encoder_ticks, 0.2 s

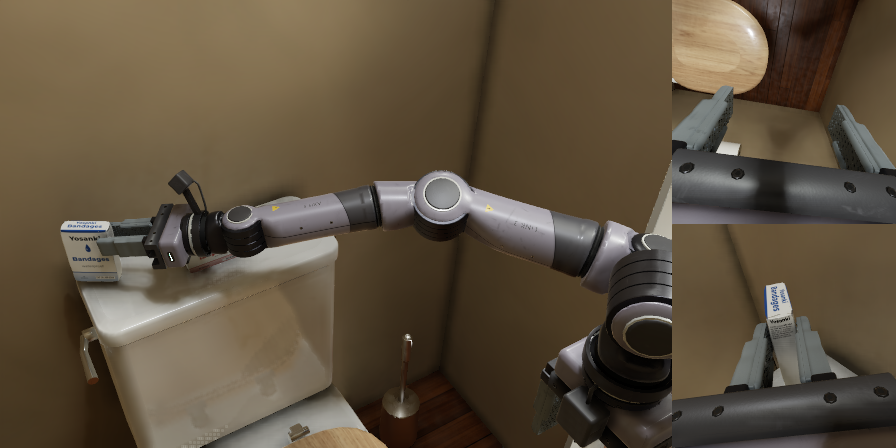R joints 103 54 -126 36 27 -12 -89, 666 -721 101, 82 -55 -14, -56 -83 -1, 26. L joints 146 -15 -124 42 -21 105 -131, 401 -43 246, 0 0 -100, 0 100 0, 94. Torso joints 169. Camera 774 152 835, -37 -66 -65, -87 49 0
3221,2660,619,2459,2351,1911,1032,26,3710,1880,638,2530,1810,3246,559,94,169

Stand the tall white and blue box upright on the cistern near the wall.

3221,2680,647,2473,2307,1915,1045,23,3711,1880,638,2531,1810,3246,560,94,169
